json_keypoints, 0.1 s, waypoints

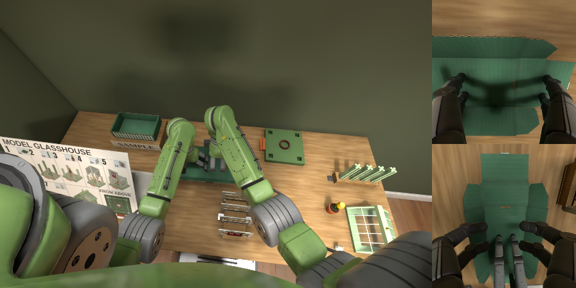R 433 47 838, -7 0 -100, -100 -7 7, 48, tips 18 -32 130, 18 32 131, -18 32 131, -18 -32 131. L 419 166 794, 0 0 -100, -5 100 0, 126, tips 18 74 147, 18 -74 147, -18 -74 146, -18 74 147. Base. Head 8 60. Camera 95 10 1562, 50 7 -87, 14 -99 0
{"right": {"points": [441.1, 47.6, 958.1, 466.9, 49.4, 836.2, 399.6, 44.8, 840.6], "thumb": [18.3, -32.1, 130.4], "index": [18.4, 31.5, 130.6], "middle": [-18.4, 31.9, 130.7], "ring": [-18.4, -31.9, 130.6]}, "left": {"points": [419.1, 165.5, 913.6, 415.9, 238.9, 793.8, 422.8, 92.9, 793.4], "thumb": [18.3, 74.5, 146.6], "index": [18.4, -74.1, 146.6], "middle": [-18.4, -73.7, 146.1], "ring": [-18.4, 74.0, 146.7]}, "base": [0.0, 0.0, 0.000], "head": [0.140, 1.048]}

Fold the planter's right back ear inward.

{"right": {"points": [441.6, 48.2, 956.8, 468.5, 50.1, 834.8, 399.0, 45.3, 839.4], "thumb": [18.3, -33.1, 132.4], "index": [18.4, 33.5, 133.6], "middle": [-18.4, 33.9, 133.7], "ring": [-18.4, -33.9, 133.6]}, "left": {"points": [418.0, 161.2, 901.4, 413.4, 234.5, 784.1, 421.8, 97.2, 778.9], "thumb": [18.1, 73.0, 146.5], "index": [18.4, -66.9, 149.3], "middle": [-18.4, -69.2, 148.7], "ring": [-18.4, 72.2, 147.3]}, "base": [0.2, 0.0, 0.000], "head": [0.139, 1.045]}
